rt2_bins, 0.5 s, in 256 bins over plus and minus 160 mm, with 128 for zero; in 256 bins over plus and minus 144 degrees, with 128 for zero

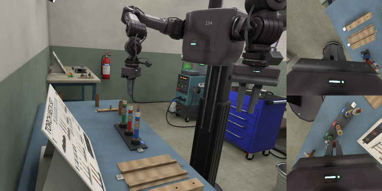R 483 -109 215, -1 0 -100, 90 44 -1, 9. L 449 401 286, 0 0 -100, 63 -78 0, 20. Base. Camera 1002 612 434, -62 -74 -25, -78 62 8

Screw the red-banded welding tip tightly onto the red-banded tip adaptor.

0 138 149 115 128 128 145 255 128 128 128 128 128 128 209 128 128 128
